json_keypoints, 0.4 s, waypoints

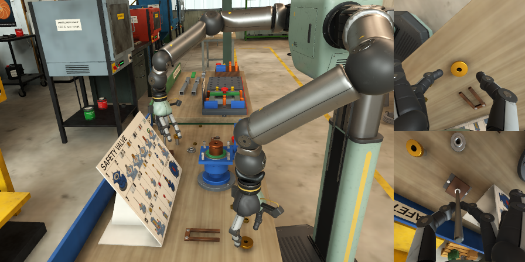R 653 -133 909, -3 4 -100, -50 86 4, 3, tips 0 -14 144, 23 95 136, 0 7 146, -23 92 138. L 417 420 831, 0 0 -100, 76 65 -1, 66, tips 0 43 145, 23 -103 129, 0 -40 146, -23 -103 129. Base. Camera 586 1058 1434, -6 -91 -40, -100 8 -4
{"right": {"points": [656.1, -137.4, 1028.8, 658.7, -142.8, 908.5, 647.3, -123.4, 909.4], "thumb": [0.0, -13.7, 144.1], "index": [23.0, 94.8, 135.5], "middle": [0.0, 6.5, 146.3], "ring": [-23.0, 91.5, 138.2]}, "left": {"points": [417.0, 420.4, 950.8, 449.2, 447.5, 830.6, 384.1, 392.1, 831.1], "thumb": [0.0, 43.0, 144.9], "index": [23.0, -103.0, 128.7], "middle": [0.0, -40.2, 146.3], "ring": [-23.0, -102.8, 128.8]}, "base": [0.0, 0.0, 0.000]}

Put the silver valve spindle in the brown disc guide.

{"right": {"points": [653.7, -134.9, 1061.9, 655.7, -139.4, 941.5, 645.6, -122.1, 942.4], "thumb": [0.0, 9.8, 131.2], "index": [23.0, 83.3, 142.6], "middle": [0.0, -29.1, 121.3], "ring": [-23.0, 88.4, 140.1]}, "left": {"points": [416.9, 420.2, 951.1, 449.1, 447.3, 830.9, 384.0, 392.0, 831.3], "thumb": [0.0, 42.6, 144.8], "index": [23.0, -102.4, 128.9], "middle": [0.0, -39.8, 146.3], "ring": [-23.0, -103.2, 129.3]}, "base": [0.0, -0.1, 0.000]}
